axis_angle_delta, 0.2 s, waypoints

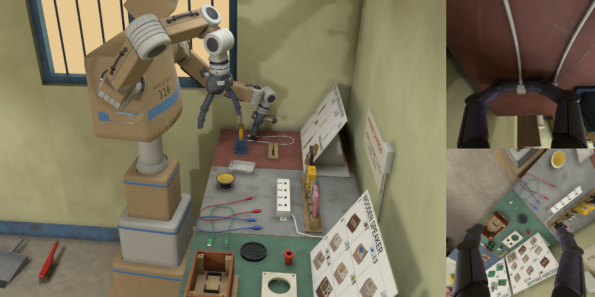R 342 -259 1251, 0 0 -100, 64 77 0, 126, tips 0 -74 146, 0 74 147. L 334 504 799, -32 -4 -95, 11 -99 0, 11, tips 0 14 129, 0 -13 129. Base. Camera 616 -1540 1854, -18 86 -48, 98 20 -1

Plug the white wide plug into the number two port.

right position: 0.0 0.0 0.0; rotation: -0.29 0.24 0.93 0.4; index: 0.0 0.0 0.0
left position: 0.2 -0.1 3.1; rotation: 0.99 -0.04 -0.13 0.5; gripper: 0.0; thumb: 0.0 -0.8 -0.5; index: 0.0 1.5 -0.8
base: 0.0 0.0 0.0
